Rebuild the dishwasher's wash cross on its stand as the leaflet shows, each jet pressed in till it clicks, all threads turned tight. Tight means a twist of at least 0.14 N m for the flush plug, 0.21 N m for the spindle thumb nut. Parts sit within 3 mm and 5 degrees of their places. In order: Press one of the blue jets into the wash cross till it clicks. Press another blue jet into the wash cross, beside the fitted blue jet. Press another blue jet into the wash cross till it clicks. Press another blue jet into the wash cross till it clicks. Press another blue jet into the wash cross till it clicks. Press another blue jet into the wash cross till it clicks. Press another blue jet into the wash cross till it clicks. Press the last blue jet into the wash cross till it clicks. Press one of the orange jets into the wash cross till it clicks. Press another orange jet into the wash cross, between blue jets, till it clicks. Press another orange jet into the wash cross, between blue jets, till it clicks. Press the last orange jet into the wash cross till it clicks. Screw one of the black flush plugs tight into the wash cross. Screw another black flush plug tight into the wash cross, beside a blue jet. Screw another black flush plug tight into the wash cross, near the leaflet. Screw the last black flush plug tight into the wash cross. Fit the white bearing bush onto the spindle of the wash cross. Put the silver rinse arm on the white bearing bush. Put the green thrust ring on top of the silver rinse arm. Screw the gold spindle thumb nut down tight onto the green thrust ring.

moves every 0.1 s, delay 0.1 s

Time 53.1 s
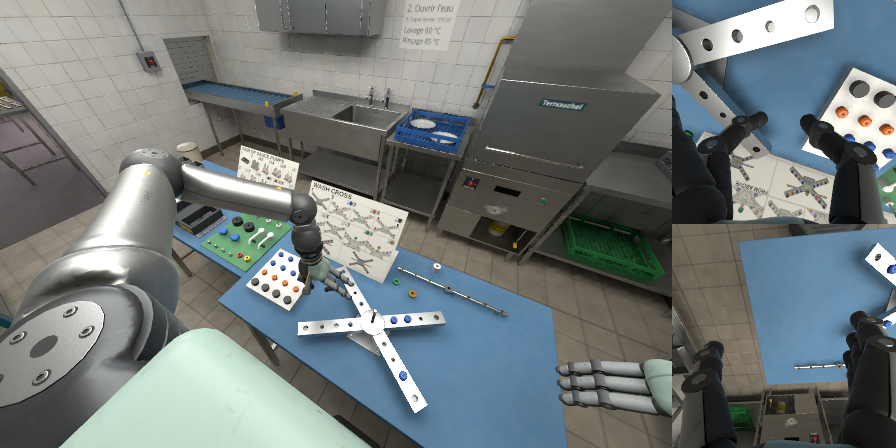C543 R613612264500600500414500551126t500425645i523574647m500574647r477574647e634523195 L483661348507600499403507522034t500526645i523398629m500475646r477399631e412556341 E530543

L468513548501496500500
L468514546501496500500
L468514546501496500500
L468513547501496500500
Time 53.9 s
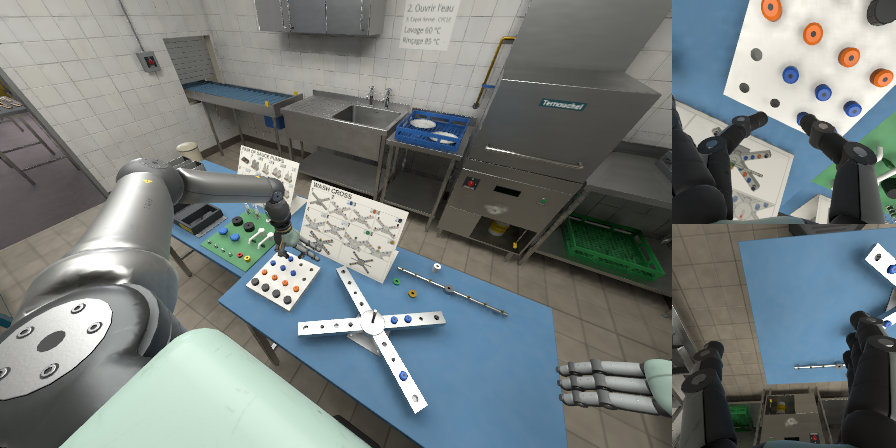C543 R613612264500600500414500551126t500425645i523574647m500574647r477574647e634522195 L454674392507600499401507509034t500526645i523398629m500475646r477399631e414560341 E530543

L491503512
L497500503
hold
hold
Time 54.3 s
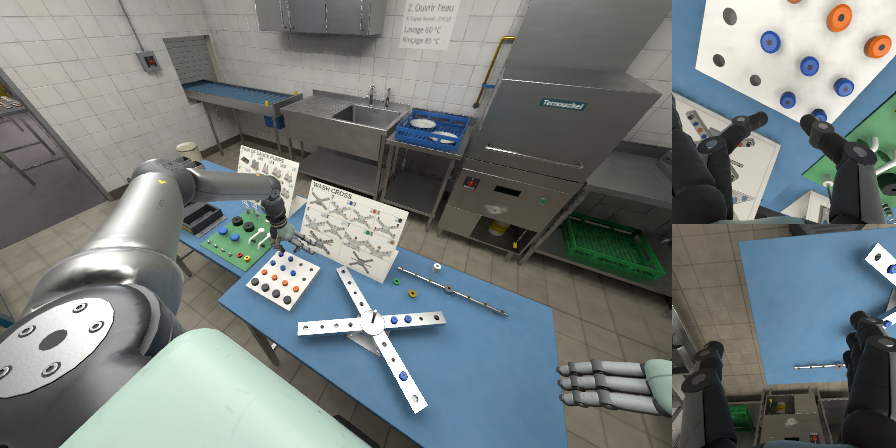C543 R613612263500600500414500551126t500425645i523574647m500574647r477574647e634522195 L450675397507600500401507508034t500526645i523398629m500475646r477399631e415561342 E530543

hold
hold
hold
L501499498
hold
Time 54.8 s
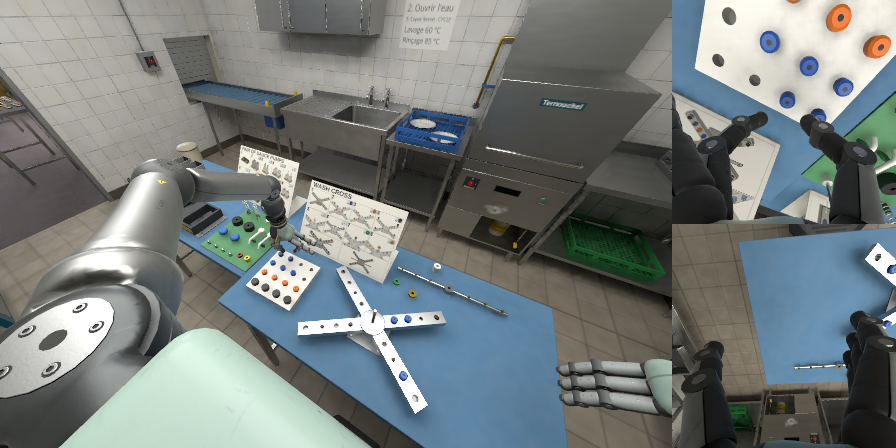C543 R613612264500600500414500551126t500425645i523574647m500574647r477574647e634522195 L450675397507600500401507508034t500526645i523398629m500475646r477399631e415561342 E530543

hold
hold
L499506498t500499500m500502500
L498513498499500501500t500496499i500502502m500507498r500500499
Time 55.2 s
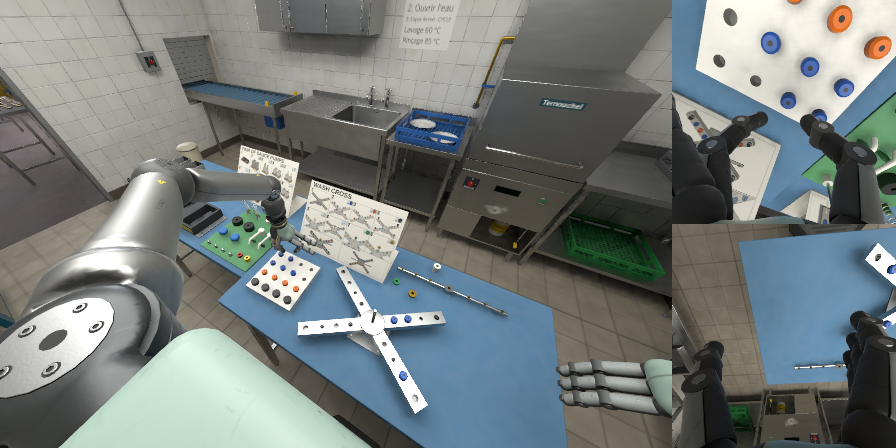C543 R613612264500600500414500551126t500425645i523574647m500574647r477574647e634522195 L451676397507600500401507508034t500526645i523398629m500475646r477399631e415561342 E530543

L499515498t500499500i500499500m500501500r500499499
L500514498t500496499i500501501m500506499r500499499
L499512499t500500501i500499499m500498501r500496496
L500511499m500500501r500497497
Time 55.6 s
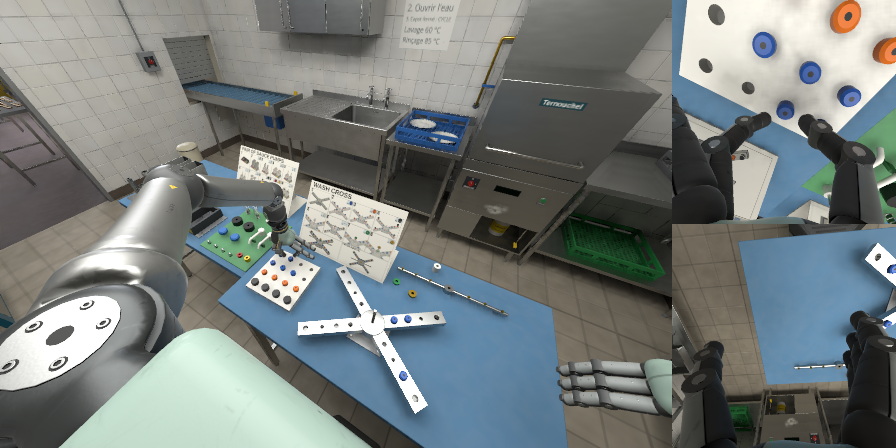C543 R613612264500600500414500551126t500425645i523574647m500574647r477574647e634522195 L450683396506600499401506508026t500524644i523400631m500480646r477400632e419565343 E530543

L500510499t500497501m500502501
L500509498t500495500m500504500
L500505499t500494500i500498498m500505500
Lt500495500m500505500
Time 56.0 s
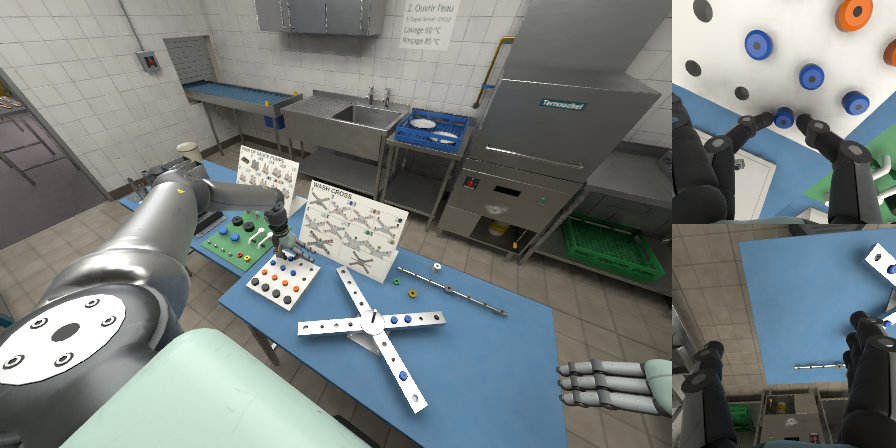C543 R613612264500600500414500551126t500425645i523574647m500574647r477574647e634522195 L450686396506600499401506508022t500522645i523399631m500482647r477401632e420567343 E530543

Lt500495500m500500501
L500501498500500499500t500498500m500503499
Lt500495498i500499499m500509496r500498498
Lt500492497i500502502m500515494r500502501
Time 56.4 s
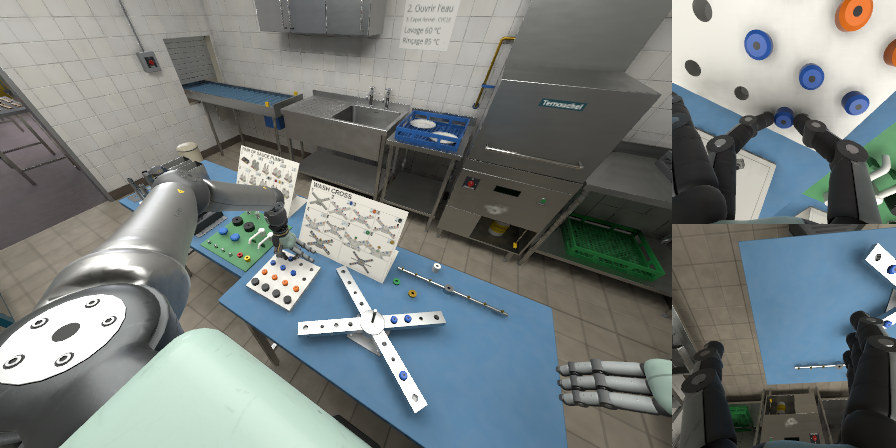C543 R613612264500600500414500551126t500425645i523574647m500574647r477574647e634522196 L450686396506600499401507508018t500519645i523400632m500483647r477401633e420567343 E530543

Lt500491497i500506504m500515494r500505504
L500495499t500491497i500507505r500505504
L500487498i500506505r500504503
L500478498i500507504
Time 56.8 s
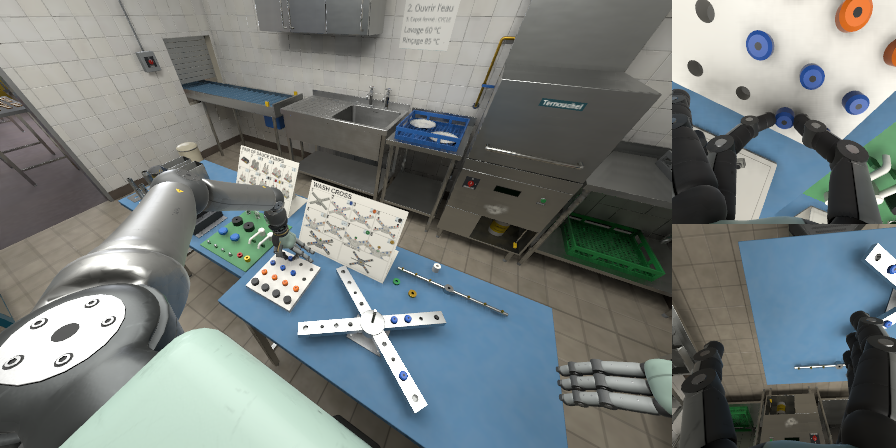C543 R613612264500600500414500551126t500425645i523574647m500574647r477574647e634522195 L450684396507600499401507508017t500519645i523407637m500484646r477408638e419566342 E530543

L503472495i500507504r500502502
L513471481i500506504
L523473467i500507504e486485496
L529476460e489486496
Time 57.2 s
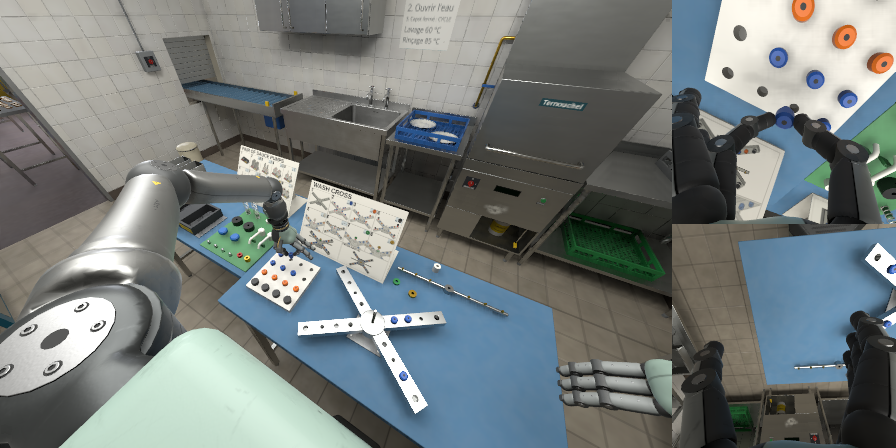C543 R613612263500600500414500551126t500425645i523574647m500574647r477574647e634522195 L456673389507600500401507508017t500519645i523415642m500484646r477412640e412559340 E530543

L532478457i500503501
L532479455i500502501r500499499
L532479456i500503501
L531480456
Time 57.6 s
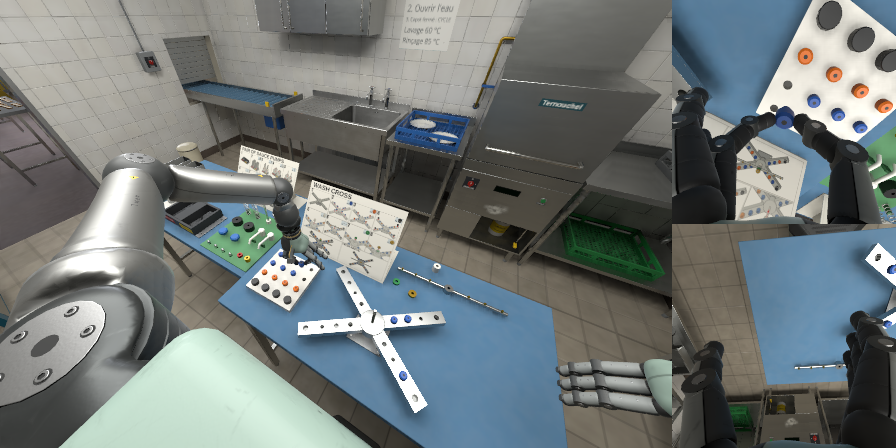C543 R613612264500600500414500551126t500425645i523574647m500574647r477574647e634522196 L468665372507600500401507508017t500519645i523419644m500484646r477413641e408556339 E530543

L531480455499500500500e509492506
L532480456
L532479456
L532480455
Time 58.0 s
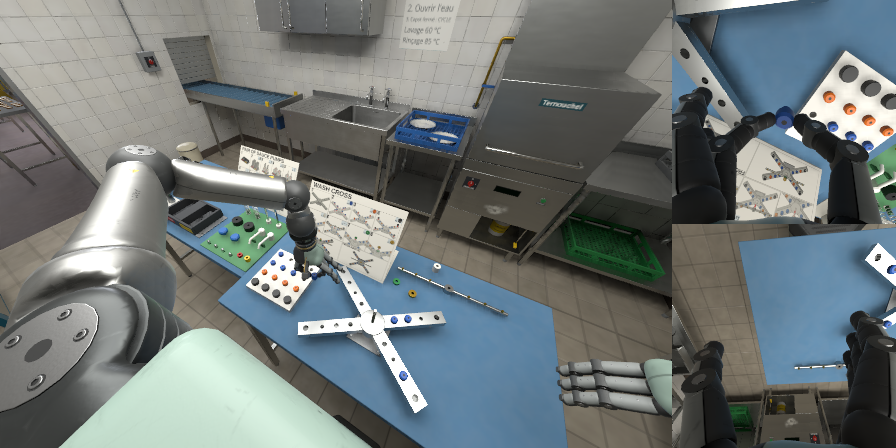C543 R613612264500600500414500551126t500425645i523574647m500574647r477574647e634522196 L482656354507600500401507508017t500519645i523422645m500484646r477415643e411553340 E530543

L534482455
L536486456e540494514
L538491457e546494515
L540498460
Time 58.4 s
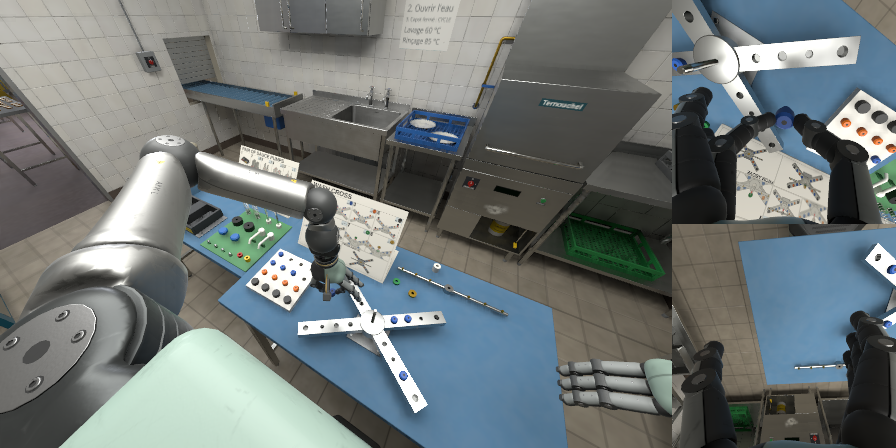C543 R613612264500600500414500551126t500425645i523574647m500574647r477574647e634522196 L500648332507600500401507508017t500519645i523422645m500484646r477415643e428550347 E530543

L542505462499500500500
L544512466
L544518470
L543522475e556516497
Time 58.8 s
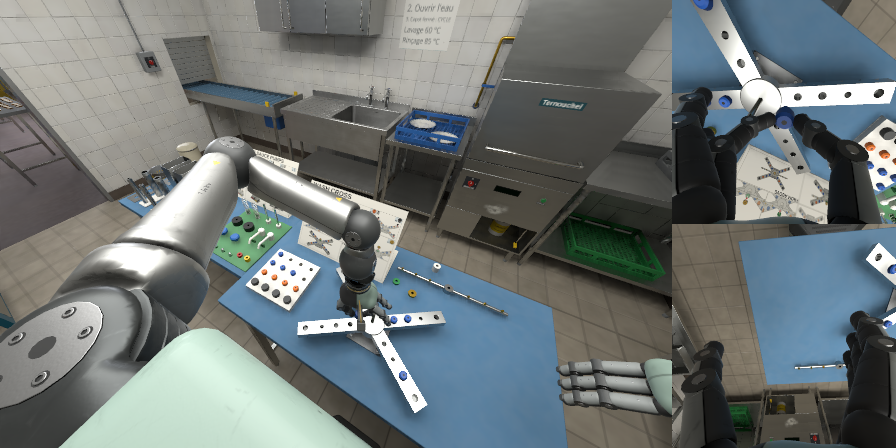C543 R613612264500600500414500551126t500425645i523574647m500574647r477574647e633522196 L517652319507600499401507508017t500519645i523422645m500484646r477415643e447553350 E530543

L539524480e550516493
L531521484
L521516488
L510508494
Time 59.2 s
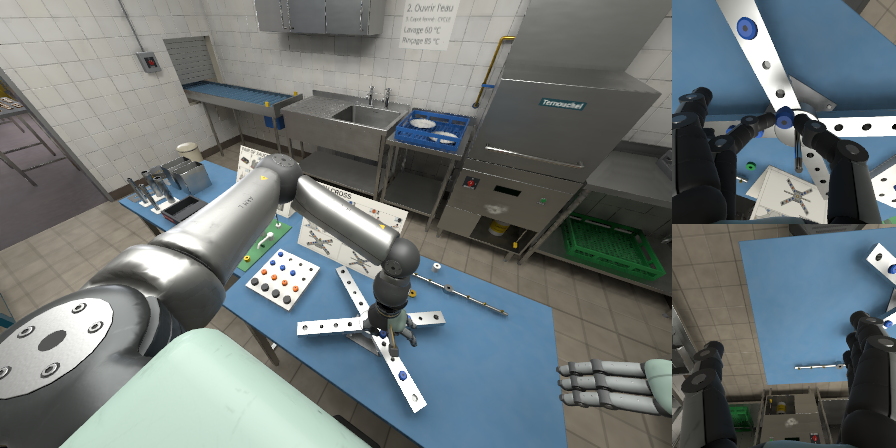C543 R612612264500600500414500551126t500425645i523574647m500574647r477574647e633522196 L532662311506600499401506508017t500519645i523422645m500484646r477415643e469561348 E530543

hold
hold
hold
L499500500
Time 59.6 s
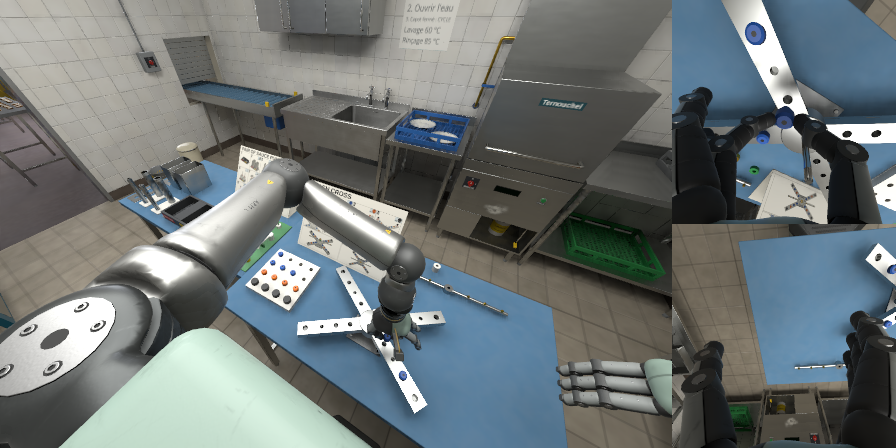C543 R612612264500600500414500551126t500425645i523574647m500574647r477574647e633522196 L535664310507600499401507508017t500519645i523422645m500484646r477415643e473563347 E530543

hold
L499505500
L497514500
L497518500
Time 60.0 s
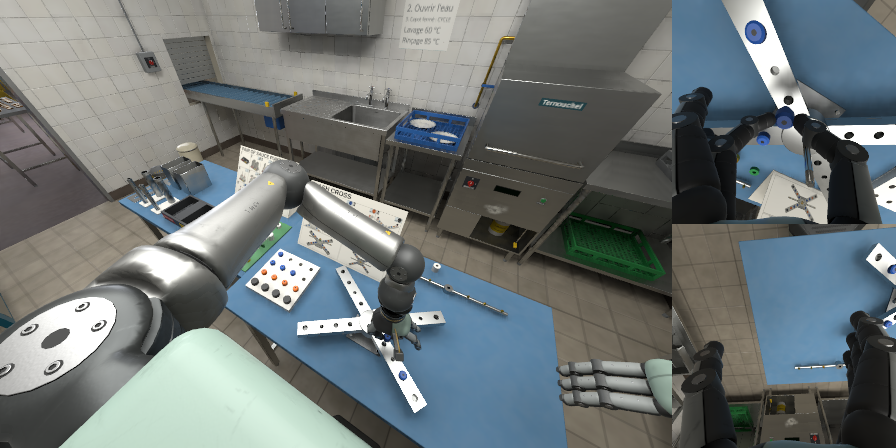C543 R612612264500600500414500551126t500425645i523574647m500574647r477574647e633522196 L535666311507600499401507508017t500519645i523422645m500484646r477415643e472563347 E530543

L498517500
L499513499
L498511499
L498507500
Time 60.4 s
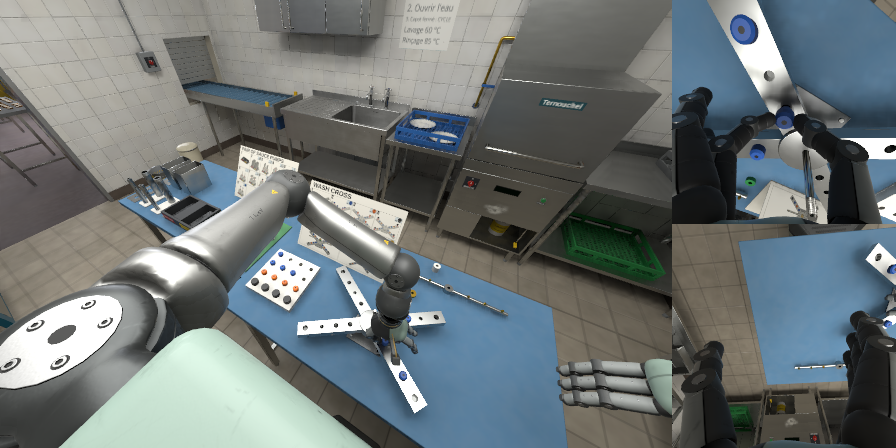C543 R612612264500600500414500551126t500425645i523574647m500574647r477574647e633522195 L534673310507600499401507508017t500519645i523422645m500484646r477415643e473568346 E530543

hold
L499502500
hold
hold
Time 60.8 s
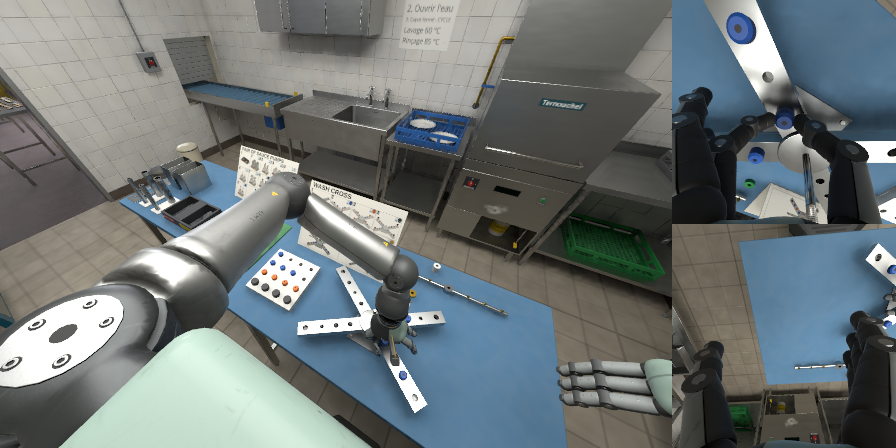C543 R613612264500600500414500551126t500425645i523574647m500574647r477574647e633522196 L534674311507600499401507508017t500519645i523422645m500484646r477415643e473569346 E530543

L498501499500500499500t500484493i500497499m500524489r500494496
L497501498500500498500t500474487m500537479
L497502499t500472485i500499499m500540475r500495497
L497504499i500502500r500497498
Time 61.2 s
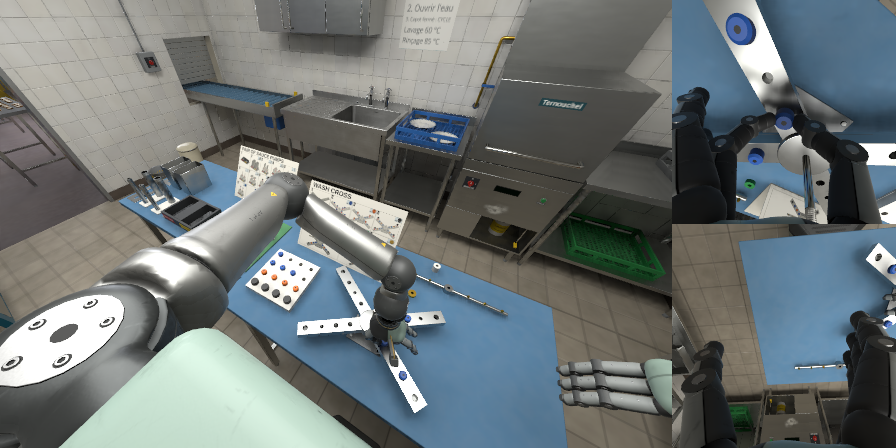C543 R612612264500600500414500551126t500425645i523574647m500574647r477574647e633522196 L534674310509600499401509508015t500517644i523419644m500484646r477413641e472570346 E530543

L498506499i500502501
L498508499m500541475
L498509500t500474487i500501501r500501500
L498510500
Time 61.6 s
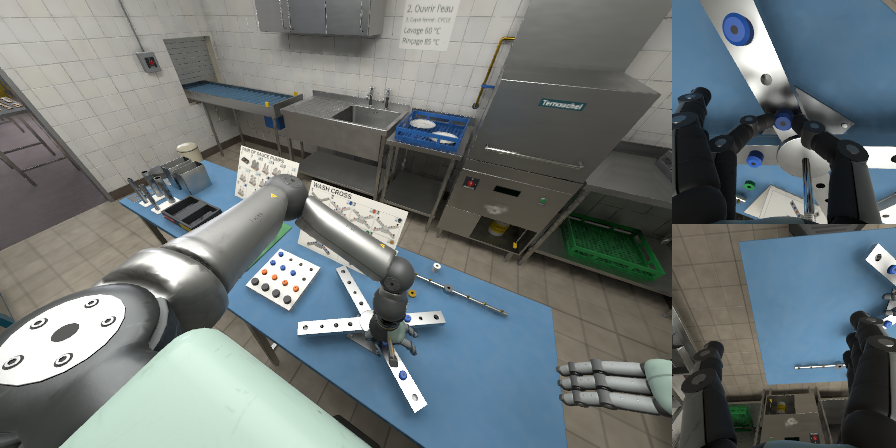C543 R613612264500600500414500551126t500425645i523574647m500574647r477574647e634522196 L534676311509600500401509508015t500516643i523421645m500484646r477411640e472571346 E530543

Lm500541474r500503502
Lr500505503
hold
Lr500502501
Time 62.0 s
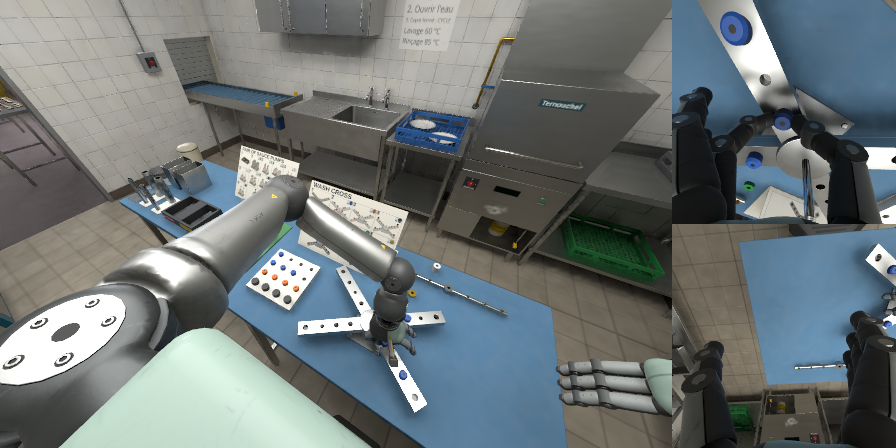C543 R613612264500600500414500551126t500425645i523574647m500574647r477574647e634522196 L534676311508600500401508508014t500516643i523422645m500484646r477415642e472571346 E530543

Lt500481491m500533482
L498505499t500493498m500512496
L498502499t500501500m500501500e498499501
L498499499m500501500r500499500e499497501
L498496499e499496501
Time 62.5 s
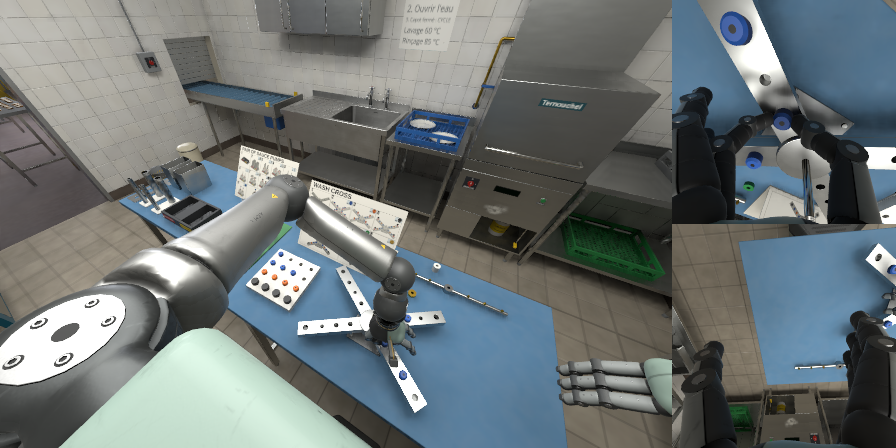C543 R613612264500600500414500551126t500425645i523574647m500574647r477574647e633522196 L534676311508600499401508508018t500517643i523422645m500481647r477416643e472571346 E530543

L499492500
L500489500t500499500i500476484m500508497r500483487
L500492500500500501500t500491497i500480488m500520491r500486489
Lt500490497i500488493m500519492r500490493
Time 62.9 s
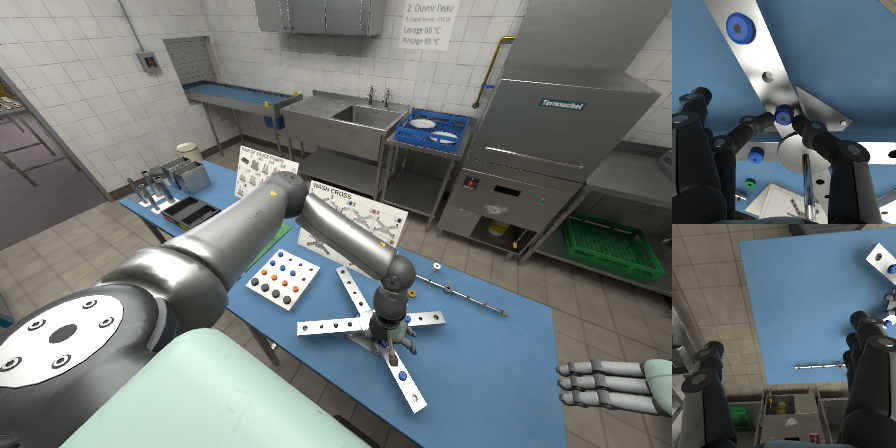C543 R612612264500600500414500551126t500425645i523574647m500574647r477574647e633522196 L534673311508600499401508508013t500517643i523411639m500486645r477407637e472569346 E530543

L499500500500500501500t500504502i500491493m500495503r500493494
L499502499t500504503i500494495m500490506
L499505499t500501501i500496496m500498502r500496496
L498506500t500489496i500501501m500518492r500501501
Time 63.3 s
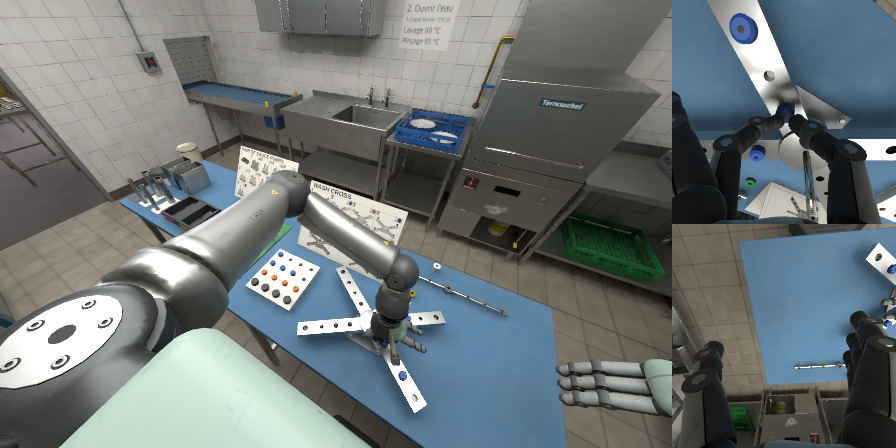C543 R612612264500600500414500551126t500425645i523574647m500574647r477574647e633522196 L534673311507600499401507508008t500515643i523399631m500490645r477399631e473569346 E530543

L498504500t500500501i500499499m500502500r500499499
Lt500498500i500501501m500505499r500502501
Lm500505498
L498503500i500502502r500501501
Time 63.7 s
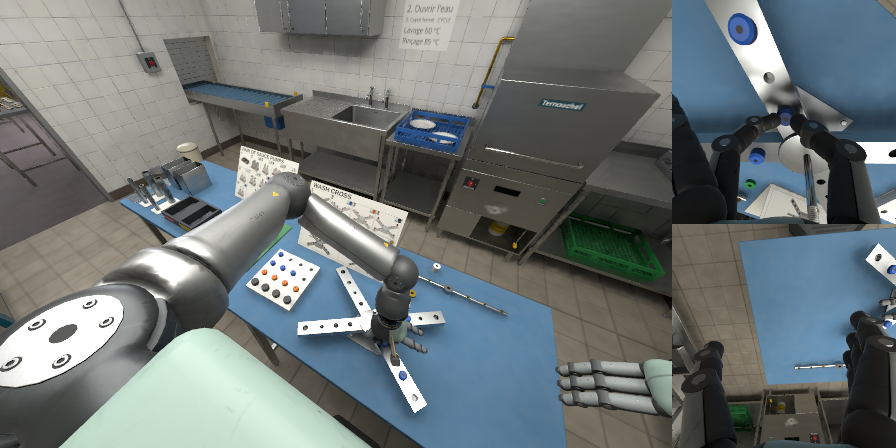C543 R613612264500600500414500551126t500425645i523574647m500574647r477574647e633523196 L535674311507600499401507508009t500516644i523399631m500489645r477399631e473570346 E530543

L498502500m500504499
L498498500t500499500i500499499m500501500r500498498
L498491500t500501500m500500501r500499499
L498480500m500499500
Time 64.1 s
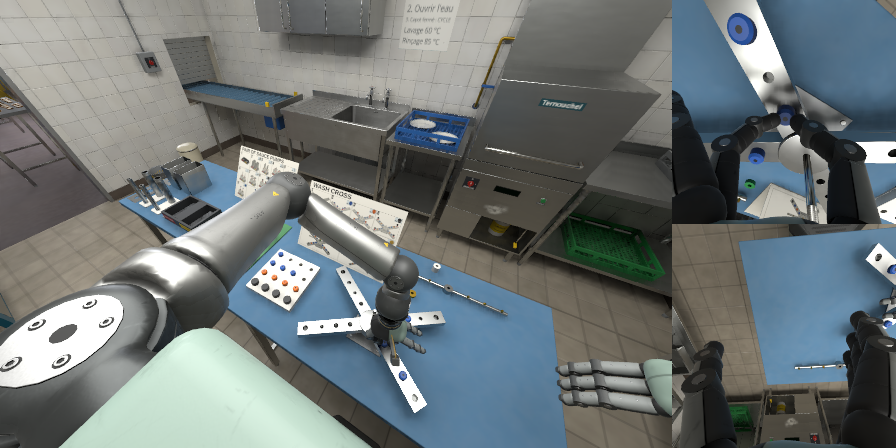C543 R613612264500600500414500551126t500425645i523574647m500574647r477574647e633522196 L534674311507600499401507508009t500515644i523401633m500489646r477402633e473569346 E530543

L497470500t500504500i500497498m500495500r500498498
L491462505t500508501i500496497m500491501r500497497e490473506
L483457513t500511501m500488501r500497497
L472463523i500498498m500490501r500497498
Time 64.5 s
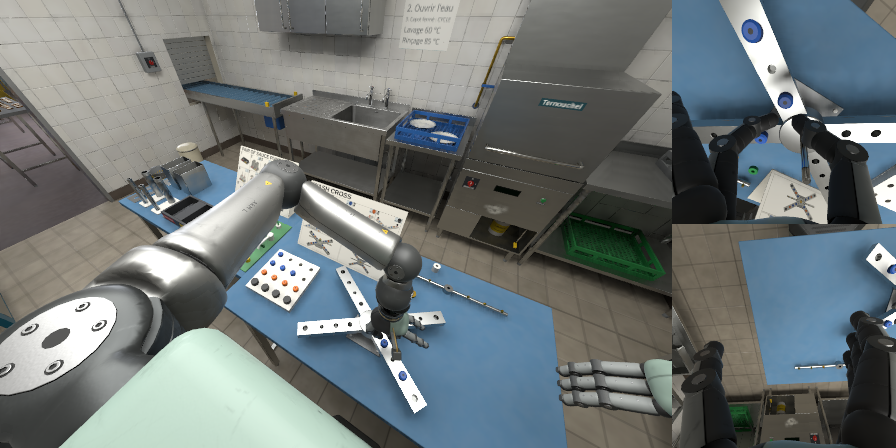C543 R612612264500600500414500551126t500425645i523574647m500574647r477574647e633522196 L533662312507600499401507508016t500519644i523400632m500485646r477401632e470561347 E530543

L463474531t500505500i500498498
L458484536t500502500r500499499
L456491537i500497497e446491499
L456499536e448493496
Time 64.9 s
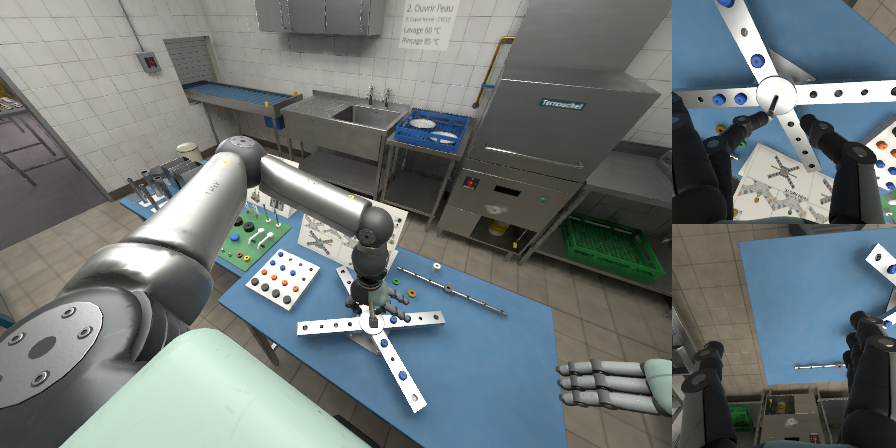C543 R612612264500600500414500551126t500425645i523574647m500574647r477574647e633522196 L519650324507600499401507508033t500526645i523400632m500476647r477398629e450553350 E530543

L458506536
L458512536i500496496
L458518535
L459520535501500500500
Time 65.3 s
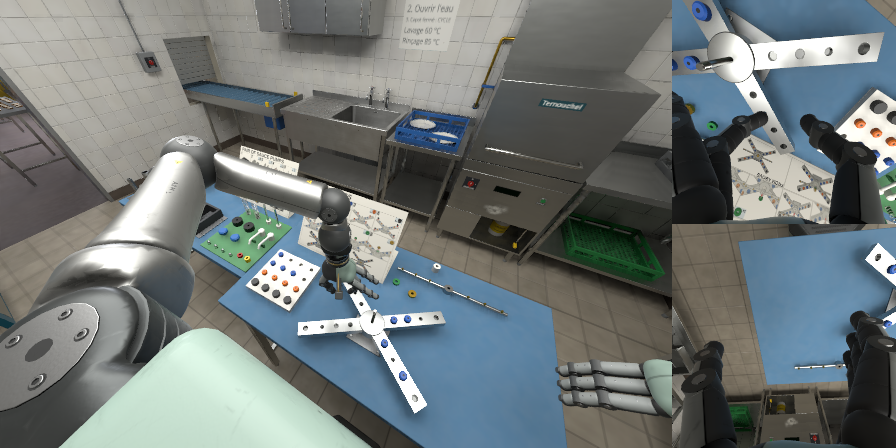C543 R613613264500600500414500551126t500425645i523574647m500574647r477574647e634523196 L498653342507600498401507508033t500526645i523400632m500475647r477398629e423554346 E530543

L459521535
L459521534e476505490
L460520534e481503491
L461519534
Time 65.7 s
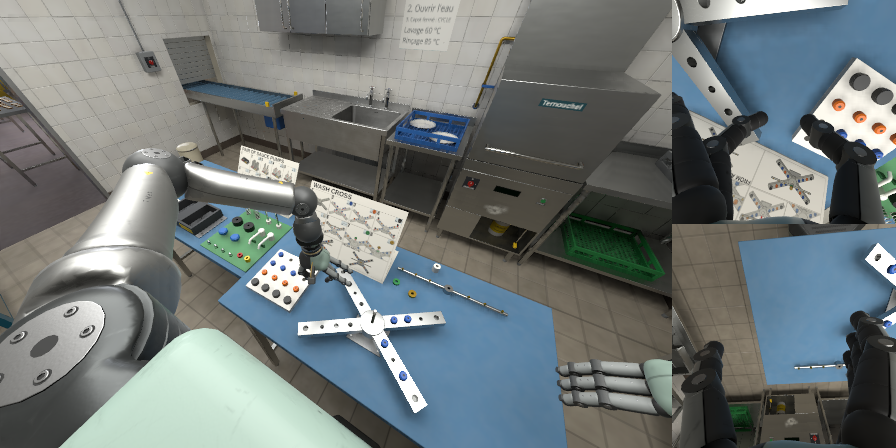C543 R613612264500600500414500551126t500425645i523574647m500574647r477574647e634523195 L482661355507600499401507508033t500526645i523400631m500475647r477398629e414555341 E530543

L460520534
L461520533
L463519530
L470515524
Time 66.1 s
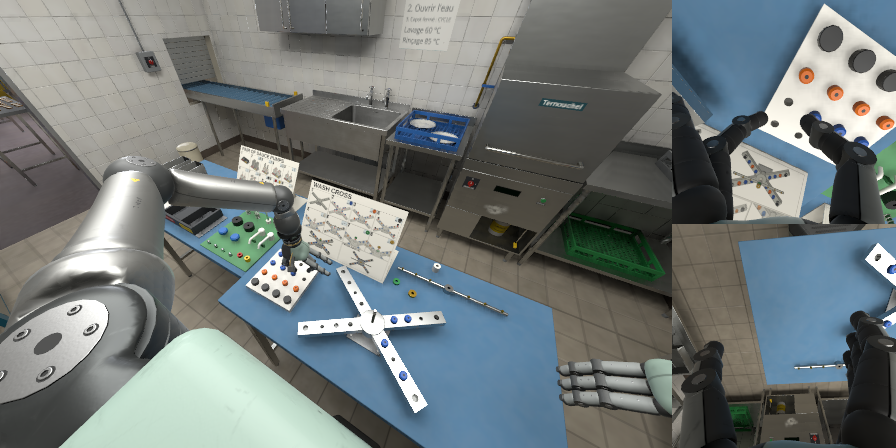C543 R613612264500600500414500551126t500425645i523574647m500574647r477574647e634522195 L465670371507600499401507508033t500526645i523400631m500475647r477398629e407558338 E530543

L479510517
L489505508
L497500502
Le503498502
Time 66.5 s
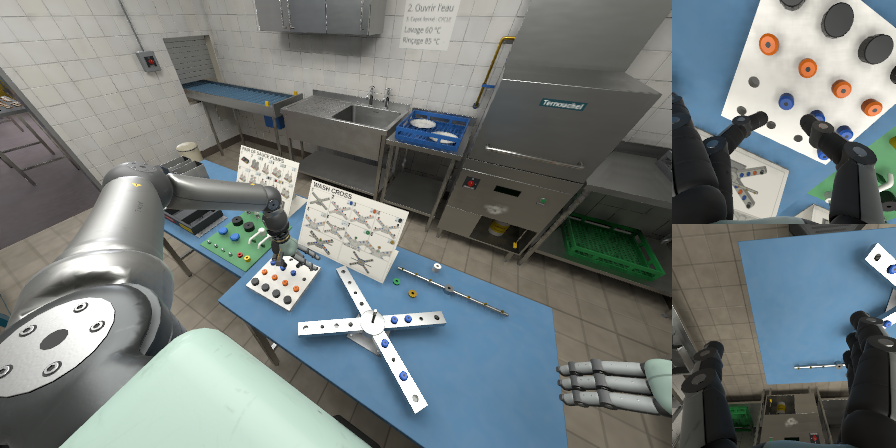C543 R613612264500600500414500551126t500425645i523574647m500574647r477574647e634522195 L455676379507600498401507508033t500526645i523400631m500475647r477398629e407560337 E530543

hold
hold
L500507498501500500500t500499500i500497498m500501500
L501515498t500497500i500498498m500505499r500501501
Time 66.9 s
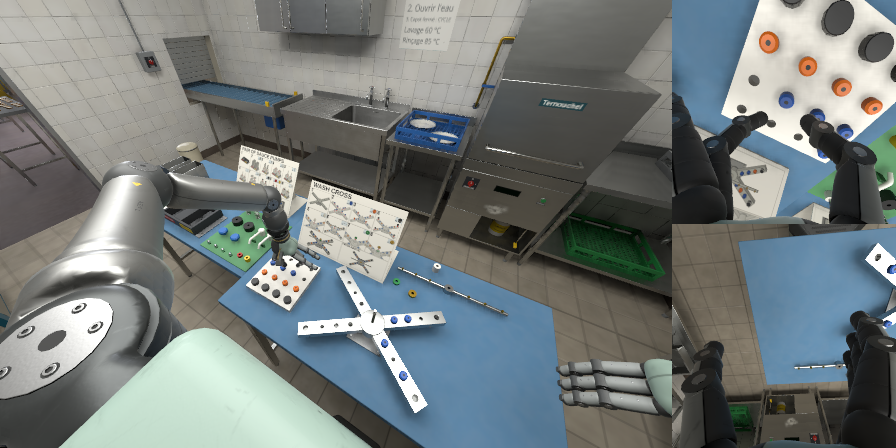C543 R613612264500600500414500551126t500425645i523574647m500574647r477574647e634522195 L455675379507600499401507508033t500526645i523400631m500475647r477398629e407560338 E530543

L501516498t500499500i500498498m500501500r500499500
L500514498
L500512499
L500511499t500499500m500502500r500501501
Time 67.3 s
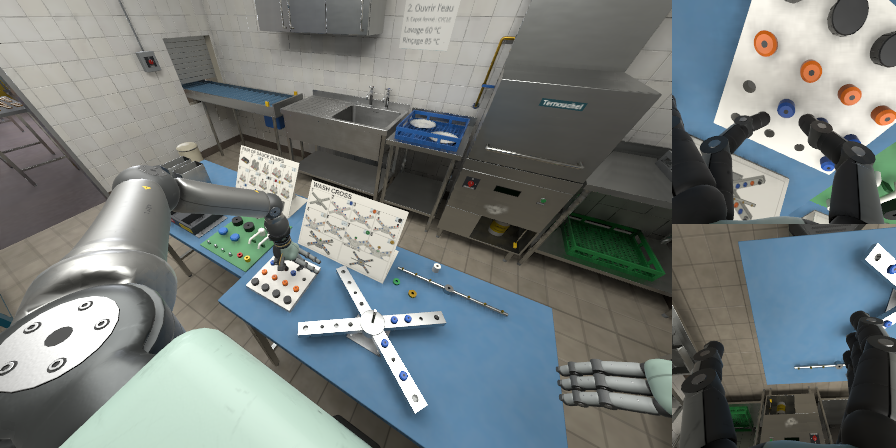C543 R613612264500600500414500551126t500425645i523574647m500574647r477574647e634522195 L456683379507600500401507508030t500525645i523398629m500477647r477397629e409563339 E530543

L500510499t500495500m500505500
L499509498m500505500
L499505499m500505500
Lt500496501m500505500
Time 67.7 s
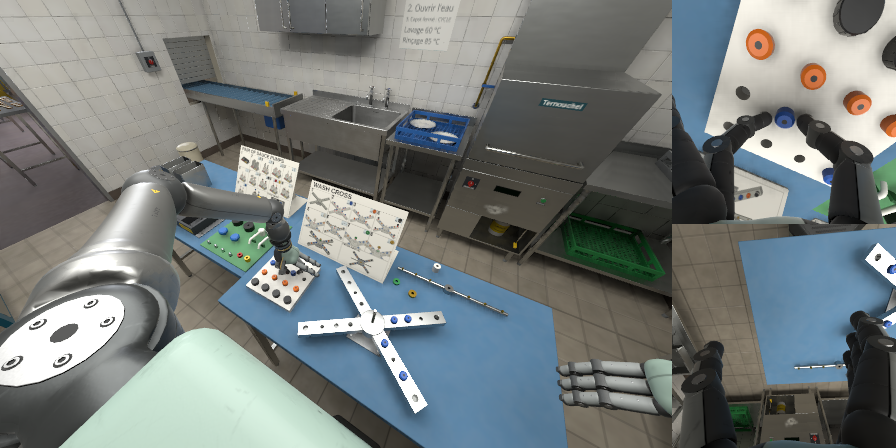C543 R613612264500600500414500551126t500425645i523574647m500574647r477574647e634522195 L455687379507600500401507508024t500522644i523398629m500481647r477398630e410565339 E530543

L501502499m500505500
Lt500496501m500501500
Lt500499500m500503499
Lt500496498i500502502m500509497r500501501
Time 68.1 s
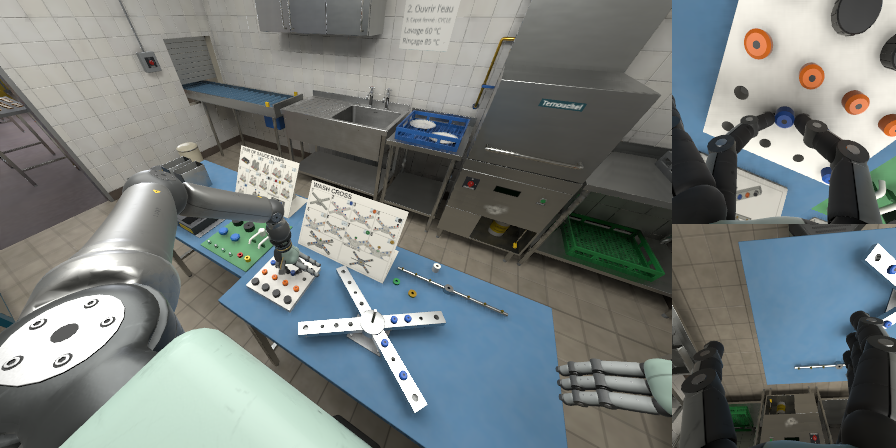C543 R613612264500600500414500551126t500425645i523574647m500574647r477574647e634522196 L455687379506600500400506508019t500520645i523398629m500483647r477398630e411565340 E530543

L501502499t500492497i500506505m500515494r500504503
L501496499t500490496m500516493r500508506
L501487498i500506505m500515494
L503476497i500506505r500506505e494486498
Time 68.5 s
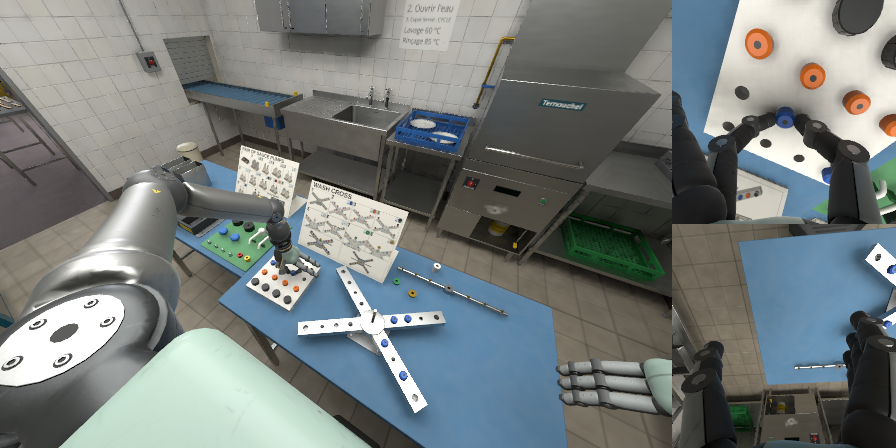C543 R613612264500600500414500551126t500425645i523574647m500574647r477574647e634522196 L456686379506600500401506508017t500520645i523402633m500485646r477402633e410565339 E530543

L508469494i500507505r500507504
L525474484i500507505r500507504
L542483475r500507504
L552488471i500505503m500514495r500507504
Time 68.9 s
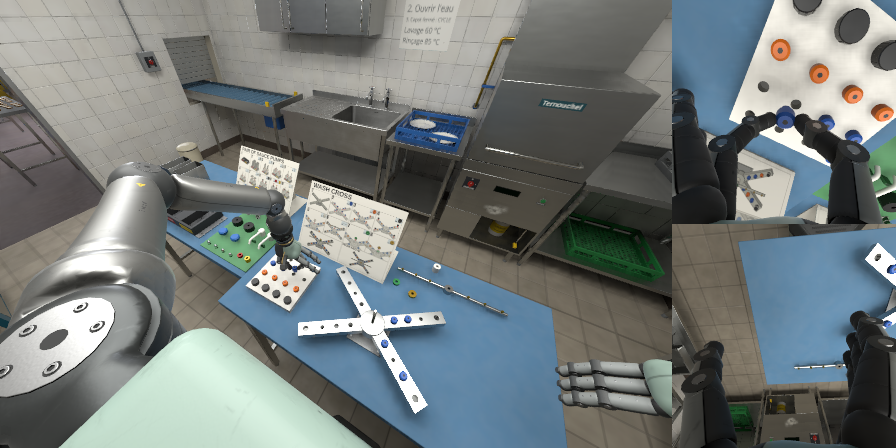C543 R613612264500600500414500551126t500425645i523574647m500574647r477574647e634523196 L461676376507600500401507508017t500519644i523409639m500485646r477411639e408560338 E530543

L554490469e529500514
L553490468r500507504e532499514
L553489468i500503501r500506503e537499514
L553489468e540500513
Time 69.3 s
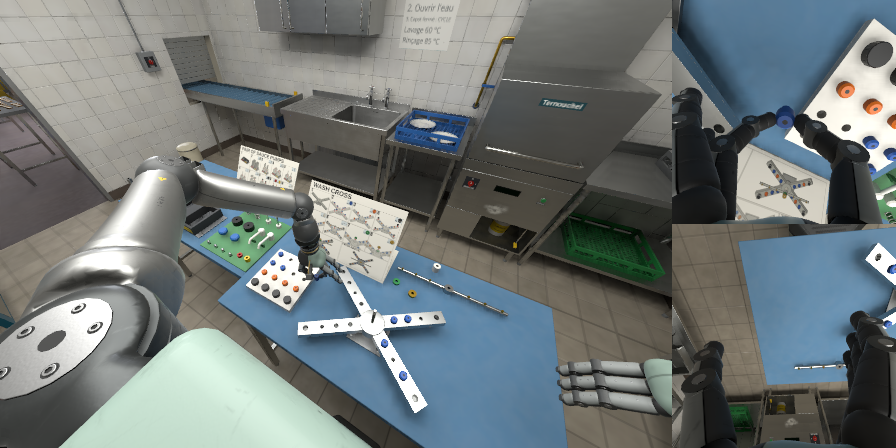C543 R613612264500600500414500551126t500425645i523574647m500574647r477574647e634522195 L484671363507600500401507508017t500519644i523414642m500485646r477418643e419559343 E530543

L552489469499500500500i500503502e542503511
L551490470i500505502e545503509
L549491470e546500507
L539492476i500502501
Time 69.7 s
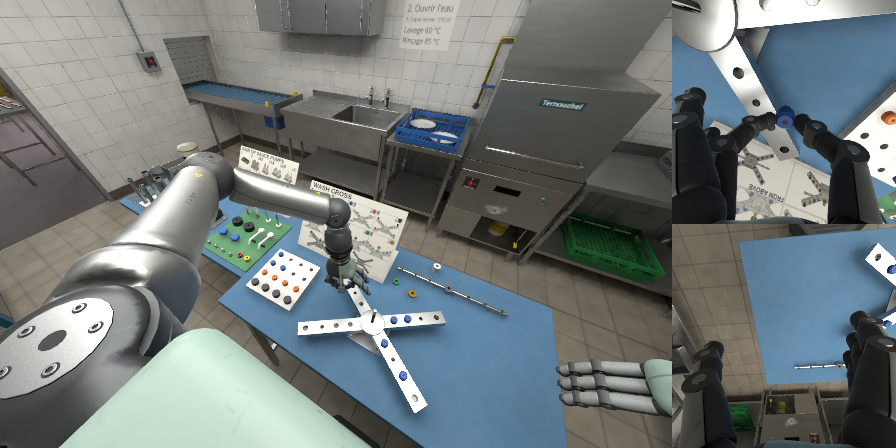C543 R613612264500600500414500551126t500425645i523574647m500574647r477574647e634523196 L510666348507600500401507508017t500519644i523420644m500485646r477422645e442560349 E530543

L528493483i500502501
L514496490
hold
hold
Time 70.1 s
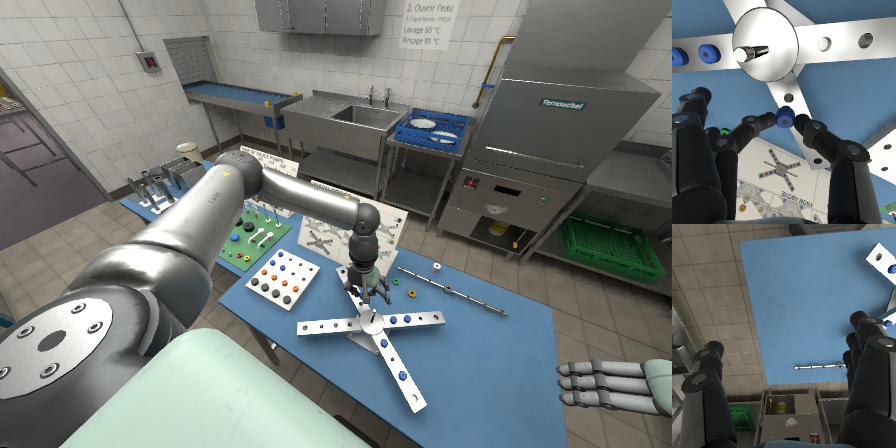C543 R612612264500600500414500551126t500425645i523574647m500574647r477574647e633522195 L520664342506600500401506508017t500519644i523422645m500485646r477422645e449560350 E530543

hold
hold
hold
L499500500
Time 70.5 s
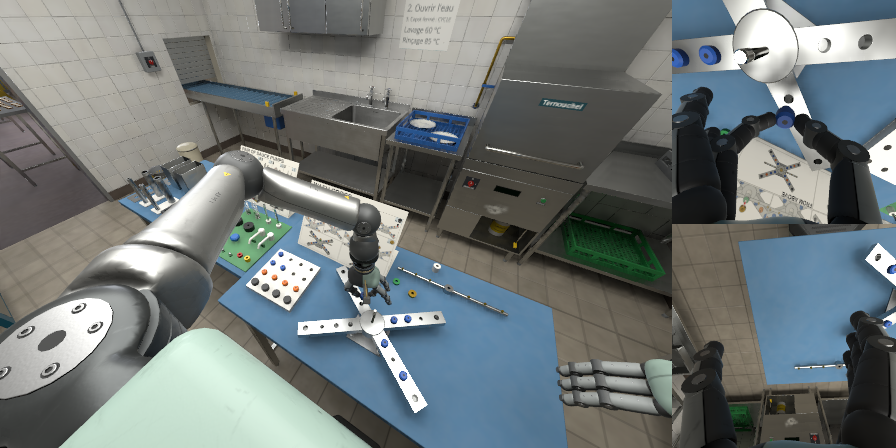C543 R613612264500600500414500551126t500425645i523574647m500574647r477574647e634522195 L520664342507600500401507508017t500519644i523422645m500485646r477422645e450560350 E530543

hold
L498500500
hold
hold
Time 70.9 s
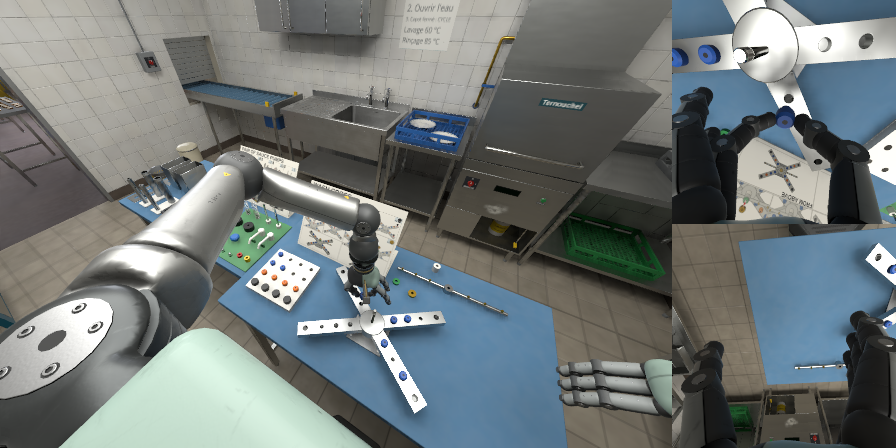C543 R613612264500600500414500551126t500425645i523574647m500574647r477574647e633522195 L520664342507600500401507508017t500519644i523422645m500485646r477422645e449560350 E530543

hold
L498508499
L497517498
L497518498
L498514499
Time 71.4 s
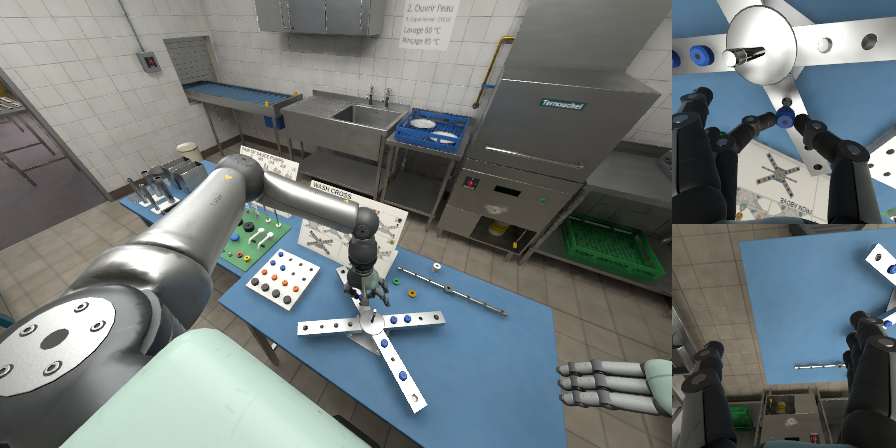C543 R613612264500600500414500551126t500425645i523574647m500574647r477574647e633522195 L520668342507600500401507508017t500519644i523422645m500485646r477422645e449563349 E530543

L499511500
L499509500
L499505499500500499500
hold
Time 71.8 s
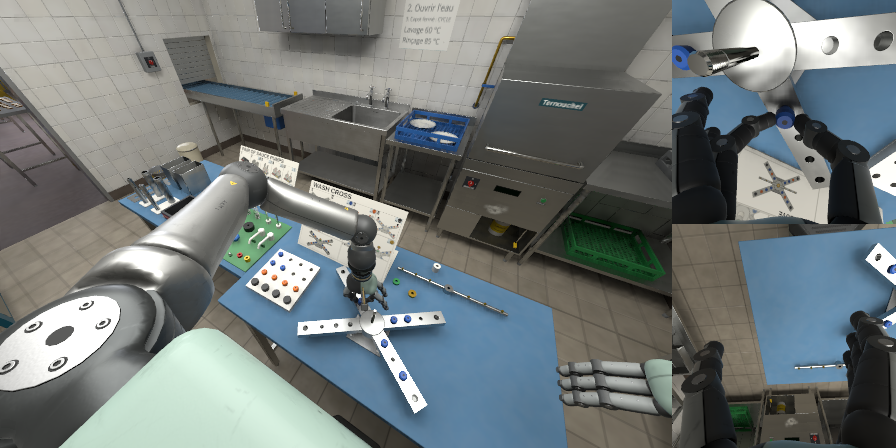C543 R613612264500600500414500551126t500425645i523574647m500574647r477574647e633522195 L520674342507600500401507508017t500519644i523422645m500485646r477422645e450566349 E530543

hold
hold
L498501498t500488496i500498499m500519492r500499499
L497502498t500479491i500496498m500531483r500497498
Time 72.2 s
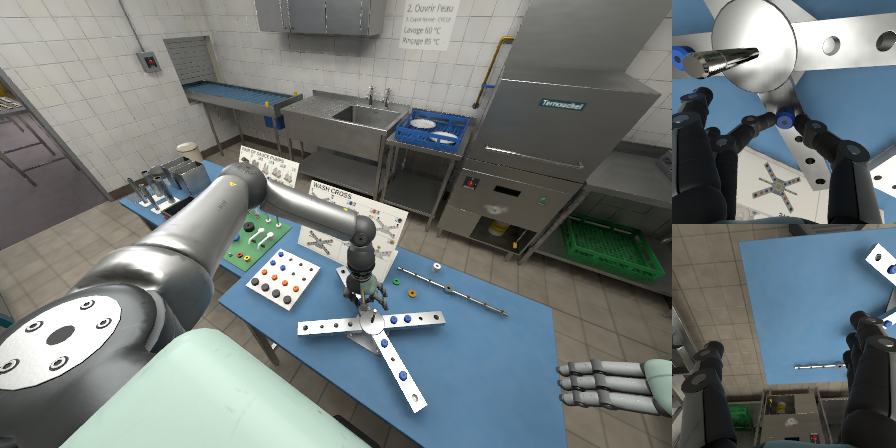C543 R613612264500600500414500551126t500425645i523574647m500574647r477574647e634522196 L520674342508600500401508508016t500519644i523422645m500485646r477422645e450566349 E530543

L497503498t500472486i500497499m500541474r500498499
L497505499i500500499m500541474
L498507499i500502501r500501501
L498507499r500502501
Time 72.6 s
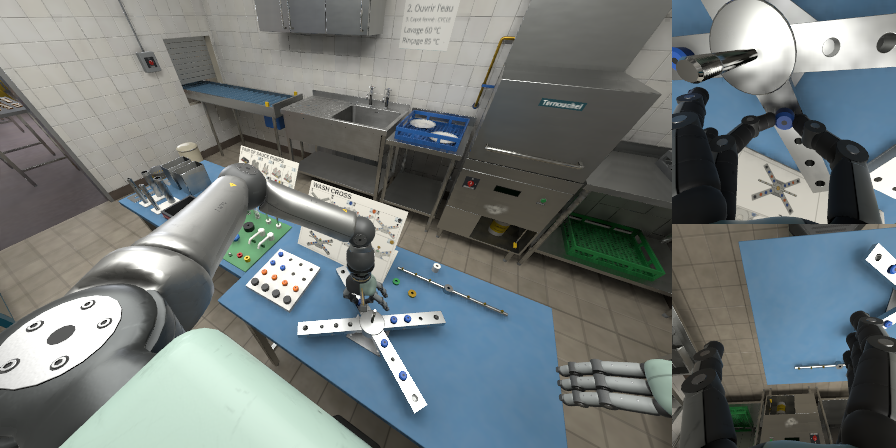C543 R613612264500600500414500551126t500425645i523574647m500574647r477574647e633522196 L519675342508600500401508508015t500517644i523420644m500485646r477420644e449567349 E530543

L498509499i500501501m500541474e503501500
L498510499
hold
hold
